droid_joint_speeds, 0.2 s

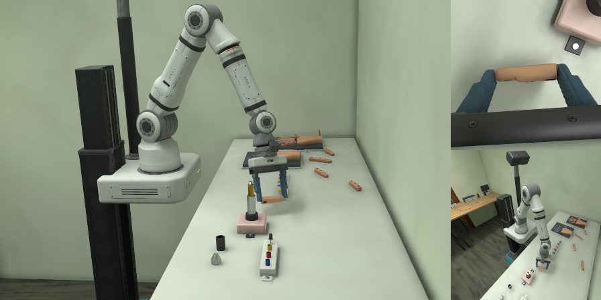R joints 21 26 128 -49 18 88, 466 -212 56, 13 -30 -95, -90 -44 2, 72. Torso joints 494. Base. Camera 561 -1678 581, -15 96 -25, 99 14 -4

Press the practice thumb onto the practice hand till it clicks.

[0.05, -0.03, 0.02, 0.31, -0.23, -0.98, 0.44, 0.000, 0.000, 0.000, 0.00]
